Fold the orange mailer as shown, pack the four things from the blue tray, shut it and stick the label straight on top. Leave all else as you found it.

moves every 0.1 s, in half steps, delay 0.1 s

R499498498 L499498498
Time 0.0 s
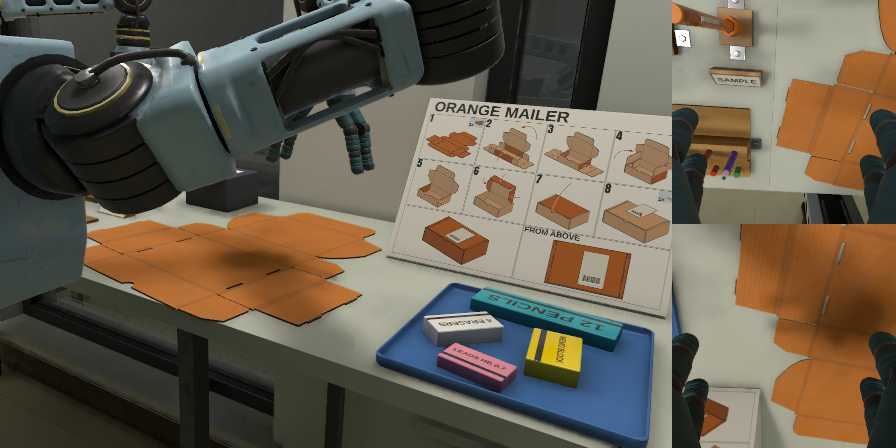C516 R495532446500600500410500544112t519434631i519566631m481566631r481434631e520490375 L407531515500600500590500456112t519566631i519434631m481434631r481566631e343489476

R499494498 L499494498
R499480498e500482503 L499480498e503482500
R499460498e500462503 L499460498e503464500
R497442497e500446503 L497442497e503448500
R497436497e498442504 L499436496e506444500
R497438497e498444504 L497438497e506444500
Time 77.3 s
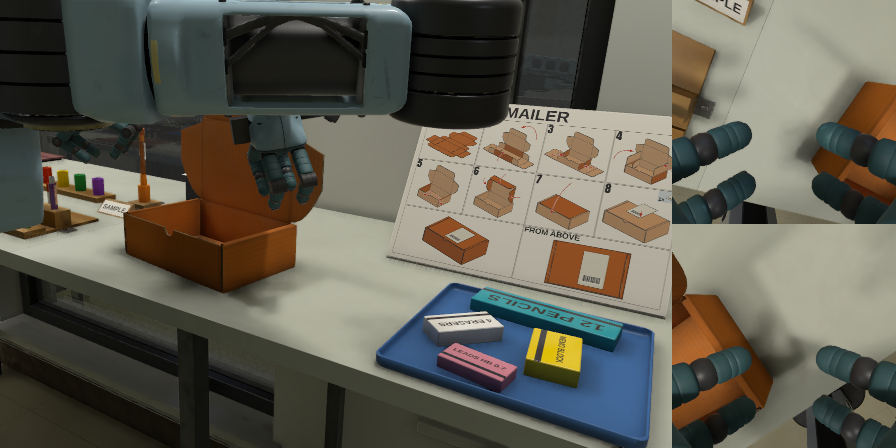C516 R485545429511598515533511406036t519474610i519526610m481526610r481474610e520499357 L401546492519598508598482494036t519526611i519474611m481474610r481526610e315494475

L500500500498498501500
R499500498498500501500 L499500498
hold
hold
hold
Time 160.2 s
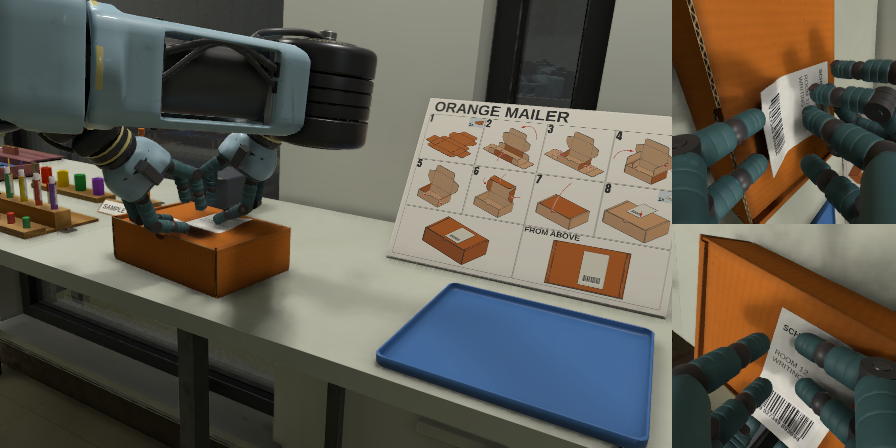C516 R456557463448585513582553481016t519483631i519515631m481516631r481483631e496508381 L447554445542569559550428549024t519520631i519480631m481480631r481520631e377478460

Rm500524503 L504502502
Ri500529503
hold
R506520498
Ri500529503
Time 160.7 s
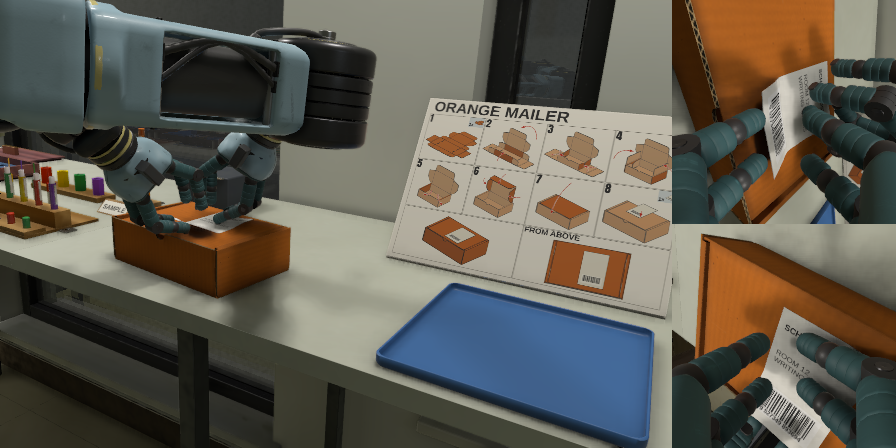C516 R455556463448585513582553481017t519483631i519516631m481517631r481483631e496508381 L447554445542569559550428549024t519520631i519480631m481480631r481520631e377478460

L500500500499498498500
Rm500523504 L495498494496494495500
L491498487492488491500
L488496484490484488500
Ri500530504 L490498485492486488500
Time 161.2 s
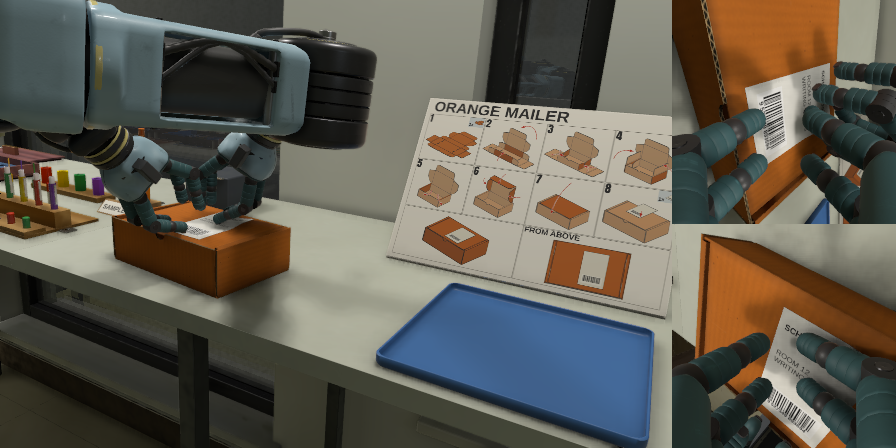C516 R455556463448585513582553481017t519483631i519516631m481517631r481483631e496508381 L446554444542569559545428553024t519520631i519480631m481480631r481520631e377478460

L495498491
L499500496497496497500
hold
Rm500522503
hold
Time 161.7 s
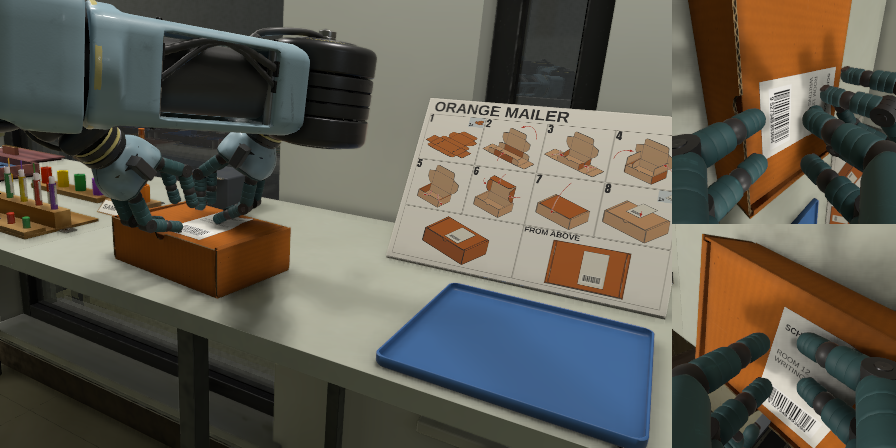C516 R455556463448584514582553481017t519483631i519517631m481517631r481483631e496508381 L444553442542569558539428557024t519520631i519480631m481480631r481520631e377479461

L496502493t500498499i500503499m500504499r500497499
Ri500530503 L483504475502500499500t500488496i500518494m500519493r500482494e514494488
L473508457504500499500t500497499i500505499m500506498r500495499
L467514449506500498500t500487495i500520491m500520491r500480491
R505518496 L472528456t500501501i500500501m500499501r500500501
R501512492 L483546475t500492498i500512496m500511496r500488496
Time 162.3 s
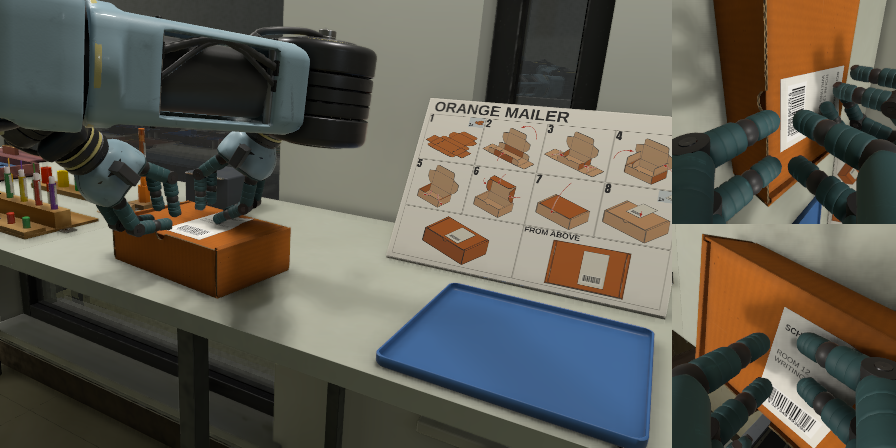C516 R455556463448584514582553481017t519483631i519517631m481517631r481483631e496508381 L439555436543567560538426556000t519510628i519494626m481494626r481507627e382480458

R493508482m500521503 L496560493502500499500t500507504i500489506m500490505r500509505
R485508471 L505568506t500506503i500489504m500490504r500509504
R479512460 L508558506i500489504r500509503
R475516456i500524502m500515502 L505536503
R469518455i500521502m500512502
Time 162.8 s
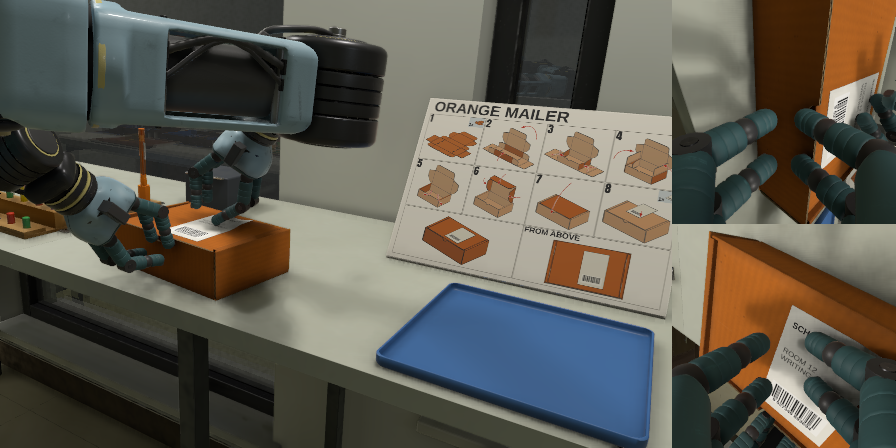C516 R454555460449585514583553481024t519483631i519523632m481523632r481483631e498507378 L439566435544566561537425555013t519515631i519486630m481486630r481514631e386486457

R472520458i500518502m500509502
R473522460i500515502m500507502
R472522458i500513502m500505501e511502480 Lt499495499
R474522464i500511502m500503501 Lt499494499
R482524476i500511502m500502501
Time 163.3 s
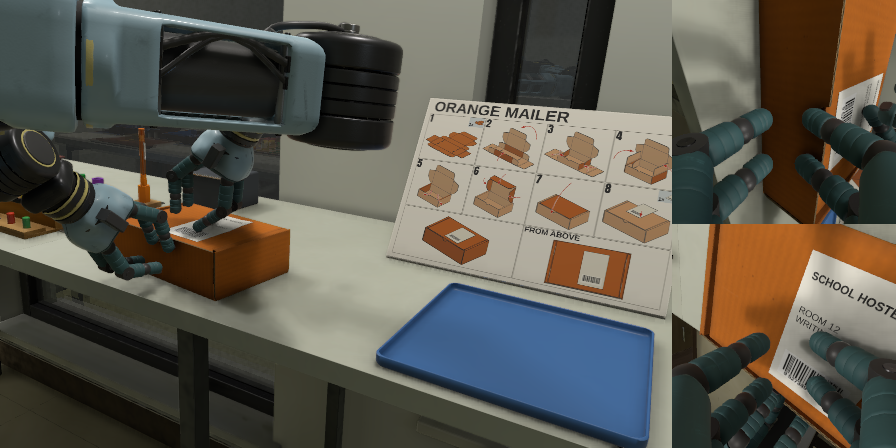C516 R448555451450585515583552481025t519483631i519524633m481524633r481483631e502506372 L439567434544565562537424554019t519520631i519484631m481484631r481516631e387487456

R488524486i500510502m500502501
R489524491i500510502m500502501
R488524492m500503501 Lt500501501r500504501
Ri500511503m500503501 Lt500502501r500504502
Lr500505502
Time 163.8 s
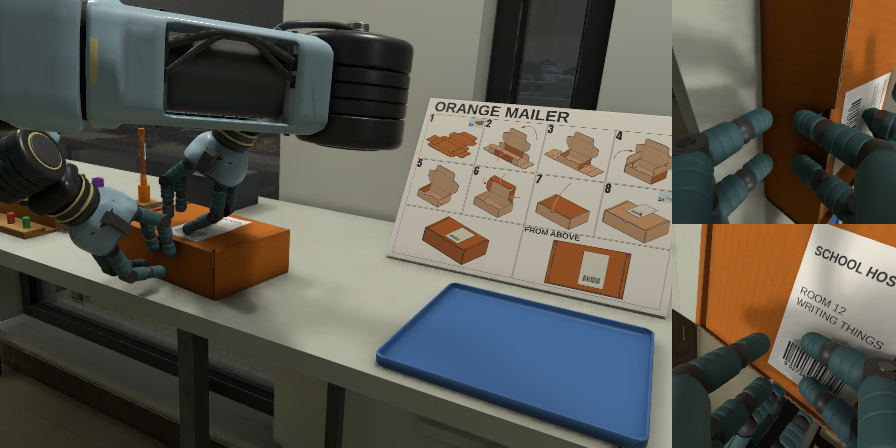C516 R447557449450585514583552481019t519483631i519518631m481518632r481483631e502506371 L439568434544566561538425555013t518513631i519484631m481484631r481513630e387487456

R492518497 Lt501503501r500505502
Lt501503501r500506502
Ri500514504 Lt501504501
Rt500489500i500526502m500518501r500489500 L491484502t500514500i500490500m500490500r500517501
R493512498t500483500i500536500m500528499r500482500 L473454500t500526499i500481500m500482500r500529500
R493508498i500539499m500531499 L461424504t500528499i500483500r500531499e456448517
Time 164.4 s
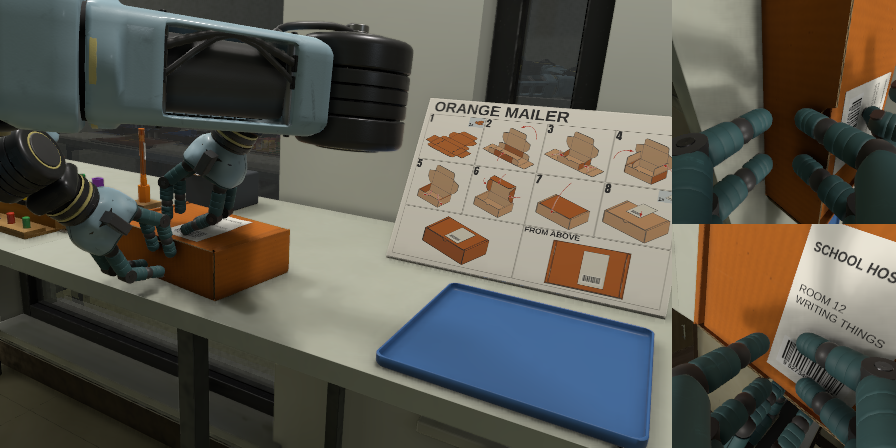C516 R447557449449585514583553480019t519481631i519517631m481517631r481482631e502506371 L439568434543567561538425555017t519516631i519483631m481482631r481516631e387487456

R496506495i500540498m500531498 L459402520498498501500t500522499r500528498e432430522
R508490493i500539497m500529498 L464406541492500507500t500502500r500508499
R525462486497504500500i500537497m500526499 L471422570485500513500t500498501r500494501
R550444478496510498500i500533497m500521499 L465444594476500518500t500495501r500490501
R578444464496516495500m500507500r500503499 L445458611473498521500r500492501
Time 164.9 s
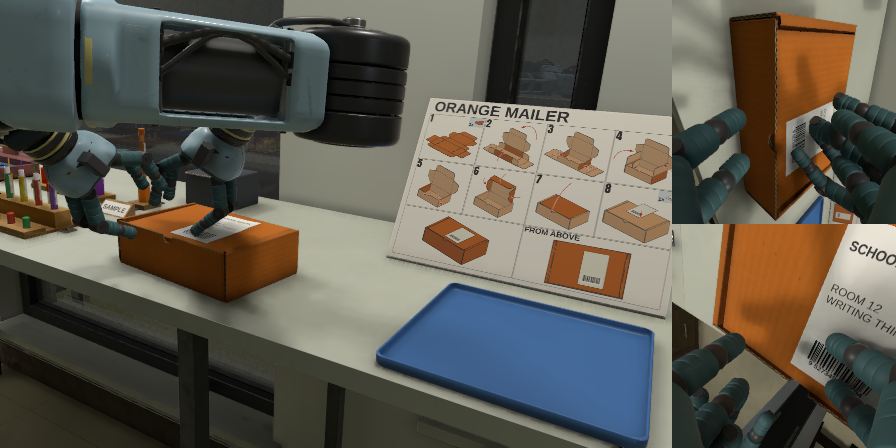C516 R447553449450585514582552478066t519466631i519549630m481548629r481458632e503504370 L432549440542572556542430558055t519538631i519466631m481466631r481538630e365473464

R497498497500500500500i500497501m500488502r500516499 L497498497500500500500t500499500i500498500m500498500r500498502
R482508497503492503500i500478503m500483502r500534501 L507504478505498493500r500508504
Ri500474503m500484502r500522500 Lr500512503
Ri500480501r500500501 Lr500509501
Rr500495501 Lr500511501
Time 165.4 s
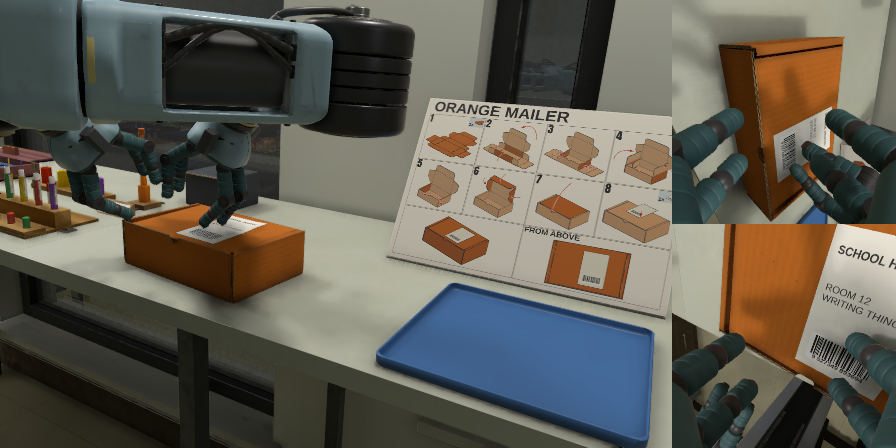C516 R449551449452587514582550473063t519466631i519545631m481539631r481473630e503503370 L431546442542574553546432557055t519536631i519465631m481465631r481528631e363473465

Ri500495500r500493501 Lr500512500
R513492494503500500500r500492501 L500500506r500514500
R544480486502502499500r500492501 L504500510r500515500
R570472474502506499500r500492501 L505500515r500515500
R585472463500510497500r500494500 L502500517r500514500
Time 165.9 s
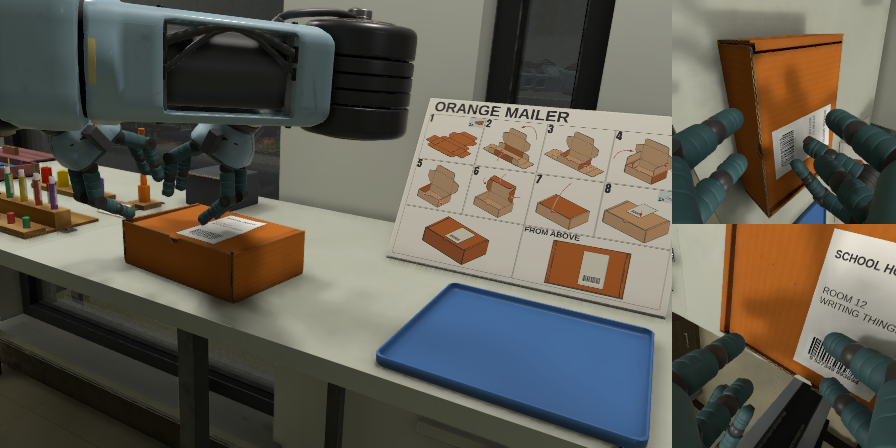C516 R451550449452586515582551473052t519466631i519534631m481534631r481468631e503504369 L431546443542574553545432558055t519536631i519465631m481465631r481532630e363473465

R588478458500514494500r500499500 L485496529494498505500r500501500e458496510
R587482454498516494500r500502500 L465488551485496510500r500495500e418496516
R587484454496518493500 L441484570476494515500r500493500e381500519
R584486453496520493500 L424480577473492518500
R585486455496520493500 L411480572472492519500
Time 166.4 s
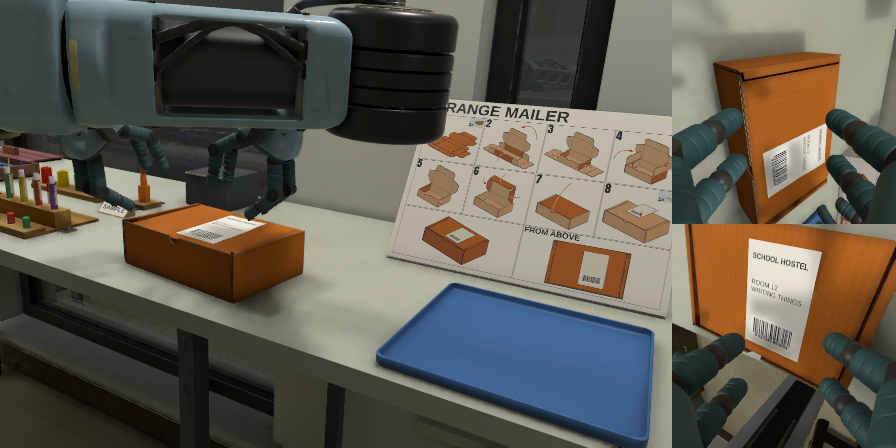C516 R470545441456588519580548465052t519466631i519534631m481534631r481465631e508502355 L427545451537579548547439563055t519536631i519465631m481465631r481539631e351473468

R584486453498520494500 L403480563472492519500
R586486452498520494500e504490444 L418484542479494516500
R586488452498520494500e501486443 L443492520488496510500
R568490462498516494500e500488460
R541494477e500498479 L490500498
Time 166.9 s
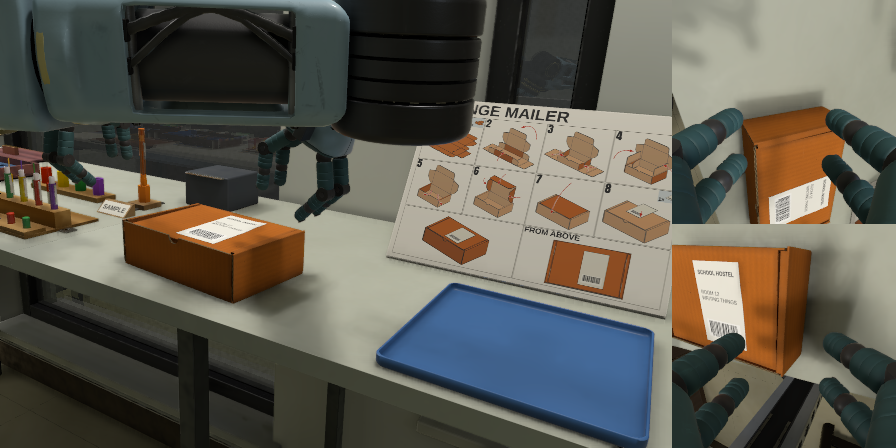C516 R490542430463590524576544451052t519466631i519534631m481534631r481465631e509499339 L409542463525591534550457575055t519536631i519465631m481464631r481537631e324478468

hold
hold
hold
hold
hold
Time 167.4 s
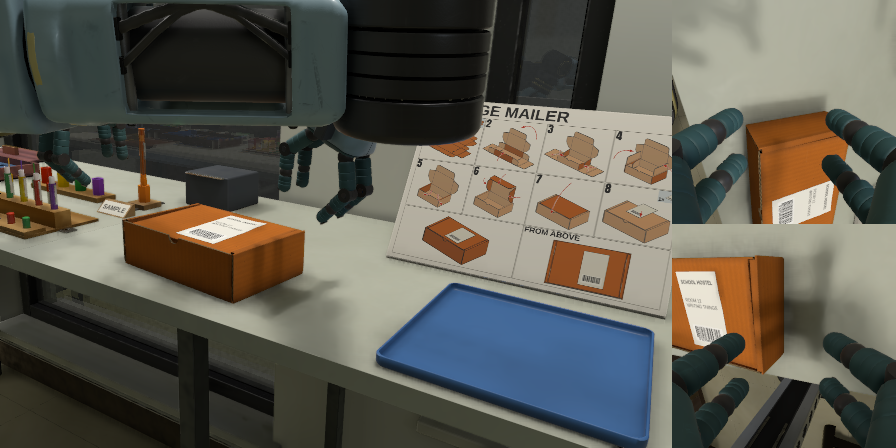C516 R494542428465590525575543449052t519466631i519534631m481534631r481465631e509500338 L409542463524591534551458575055t519536631i519465631m481464631r481537631e325477468

hold
L497498497
hold
hold
hold
hold
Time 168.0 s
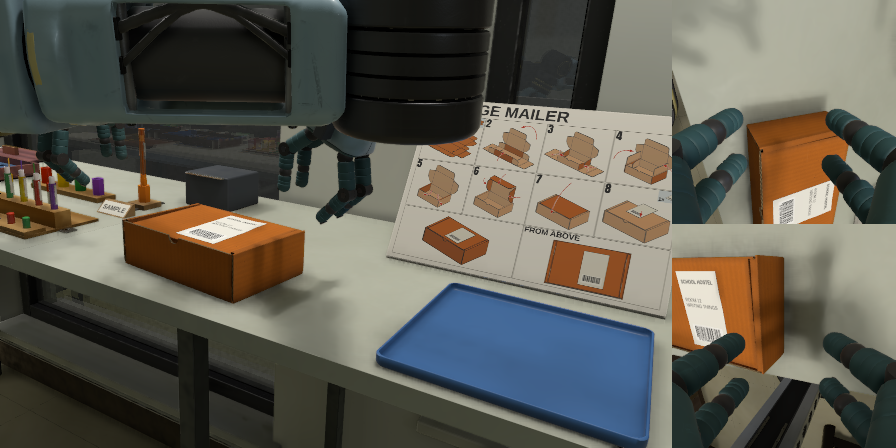C516 R494542428465590525575543449052t519466631i519534631m481534631r481465631e509500338 L409542463524591535551458575055t519536631i519465631m481464631r481537631e324477468

hold
hold
hold
hold
hold
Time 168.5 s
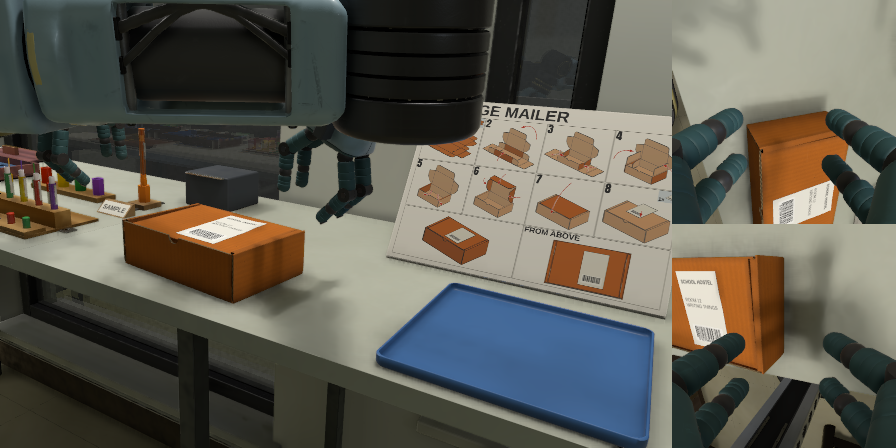C516 R494542428465590525575543449052t519466631i519534631m481534631r481465631e509500338 L409542463524591535551458575055t519536631i519465631m481464631r481537631e324477468

done
